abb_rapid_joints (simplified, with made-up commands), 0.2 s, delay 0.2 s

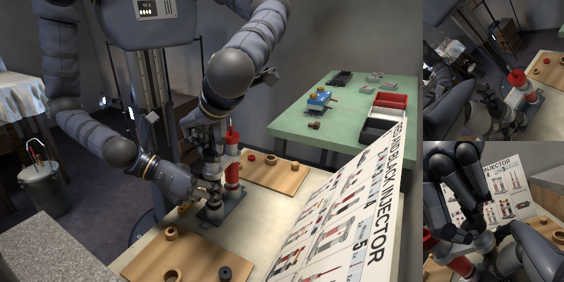R joints -3 15 -18 95 60 -38 12, 464 -41 104, -2 82 -57, 100 3 0, 31, tips 17 23 124, 24 69 125, 6 68 125, -10 43 56, -22 42 51. L joints 72 -3 -93 50 108 -98 -124, 465 -38 193, 0 0 -100, 100 4 0, 34, tips 19 -23 124, 24 -74 126, 6 -70 125, -10 -42 56, -22 -41 51. Torso joints 838. Base. Camera 883 -253 475, -78 41 -47, 49 87 -6
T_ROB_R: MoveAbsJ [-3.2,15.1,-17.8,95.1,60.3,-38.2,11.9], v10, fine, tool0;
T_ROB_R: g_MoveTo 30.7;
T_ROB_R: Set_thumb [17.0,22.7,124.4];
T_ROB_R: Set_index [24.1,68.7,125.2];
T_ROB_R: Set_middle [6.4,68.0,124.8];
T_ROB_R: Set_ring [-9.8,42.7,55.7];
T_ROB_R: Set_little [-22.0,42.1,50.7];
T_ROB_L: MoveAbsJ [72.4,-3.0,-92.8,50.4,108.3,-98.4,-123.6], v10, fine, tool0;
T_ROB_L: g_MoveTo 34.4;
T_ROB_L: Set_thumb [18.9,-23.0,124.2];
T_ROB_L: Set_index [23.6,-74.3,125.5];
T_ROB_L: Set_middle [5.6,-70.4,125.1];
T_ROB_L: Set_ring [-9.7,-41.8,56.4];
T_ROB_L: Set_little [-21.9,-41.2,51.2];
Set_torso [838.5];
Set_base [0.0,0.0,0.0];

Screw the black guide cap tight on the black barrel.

T_ROB_R: MoveAbsJ [-3.1,15.4,-17.9,94.8,60.9,-38.5,11.3], v10, fine, tool0;
T_ROB_R: g_MoveTo 15.4;
T_ROB_R: Set_thumb [14.0,52.7,114.5];
T_ROB_R: Set_index [21.8,52.0,120.2];
T_ROB_R: Set_middle [5.6,55.9,121.2];
T_ROB_R: Set_ring [-9.9,42.9,55.4];
T_ROB_R: Set_little [-21.7,42.1,50.6];
T_ROB_L: MoveAbsJ [72.0,-0.7,-91.5,53.1,108.5,-95.9,-118.6], v60, fine, tool0;
T_ROB_L: g_MoveTo 40.7;
T_ROB_L: Set_thumb [21.3,-19.2,124.5];
T_ROB_L: Set_index [23.9,-78.3,125.8];
T_ROB_L: Set_middle [5.3,-73.5,125.3];
T_ROB_L: Set_ring [-9.9,-41.4,56.9];
T_ROB_L: Set_little [-21.5,-40.9,51.3];
